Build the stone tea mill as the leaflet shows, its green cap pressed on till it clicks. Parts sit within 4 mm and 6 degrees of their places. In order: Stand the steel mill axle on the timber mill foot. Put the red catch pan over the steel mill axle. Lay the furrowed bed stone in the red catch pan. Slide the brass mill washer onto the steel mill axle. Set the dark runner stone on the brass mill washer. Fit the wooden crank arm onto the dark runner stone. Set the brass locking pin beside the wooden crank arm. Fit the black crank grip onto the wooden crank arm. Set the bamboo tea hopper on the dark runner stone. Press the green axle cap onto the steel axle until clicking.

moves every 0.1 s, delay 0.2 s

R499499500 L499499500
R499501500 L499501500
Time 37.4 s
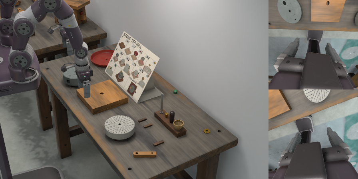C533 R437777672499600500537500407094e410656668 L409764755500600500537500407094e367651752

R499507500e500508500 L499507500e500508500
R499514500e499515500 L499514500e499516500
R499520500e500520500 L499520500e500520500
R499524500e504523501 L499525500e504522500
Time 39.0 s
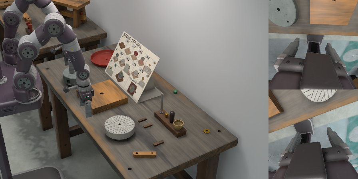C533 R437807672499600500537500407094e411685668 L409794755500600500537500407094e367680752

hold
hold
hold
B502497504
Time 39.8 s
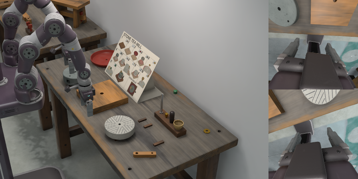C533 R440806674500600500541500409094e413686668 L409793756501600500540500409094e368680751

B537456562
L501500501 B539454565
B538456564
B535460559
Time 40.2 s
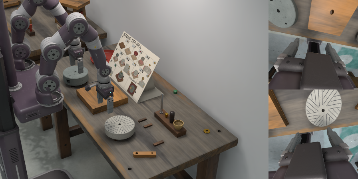C533 R466807681499600500556500417094e436686671 L420793756500600500556500417094e379680746

B530465551
B524472540
B516481527
B506492512
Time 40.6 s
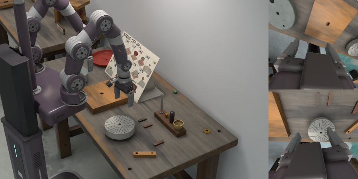C533 R488807694499600499569500428094e462686679 L431794760500600500569500428094e391680742

hold
hold
hold
hold
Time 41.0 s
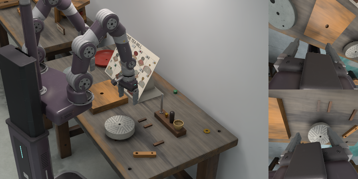C533 R491807697499600499572500430094e468686682 L431793761500600500571500430094e394680741

hold
hold
hold
hold
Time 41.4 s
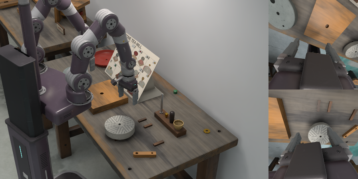C533 R491807697499600499572500430094e468686682 L432794761500600500571500430094e395681742

R505496501500500500496 L495499505
R514492504500501500478 L490498512
R526485508 L482497522
R537479511500502499475 L475496532
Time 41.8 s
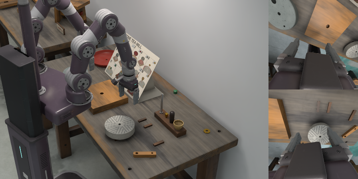C533 R493806697499600499571500430080e468686682 L430793763500600500571500430094e394680742

R547477514500503499500 L467495540
R554478516500503499487 L460494543
R559484517500503499500 L454494542
R559493517501504499500 L450494538
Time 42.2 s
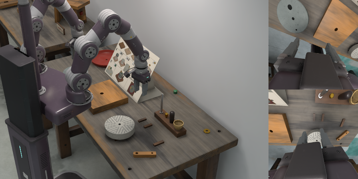C533 R511797703499600499569500428034e472686681 L419792777501600499571499430094e389680747

R550506514 L446493531
R536516510500501499500 L444493524
R521518506500501498500 L446494519
R507516502 L454496515
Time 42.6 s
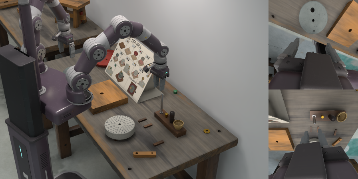C533 R535797710499600500566501425034e485695685 L397789793501600499571499430094e379679752

R500509500 L466497510
L479498506
L491499503
hold
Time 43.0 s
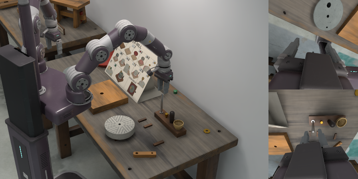C533 R538802711500600500565500424034e490702687 L379787799501600500571499430094e372678753

hold
L499499499
hold
hold
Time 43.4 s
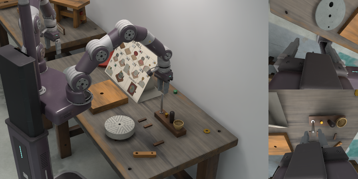C533 R539802711501600500565500424034e490702687 L378787799500600500571500430094e371678754

R499499499 L499499499
L498499499
R499499499
L499499499
hold
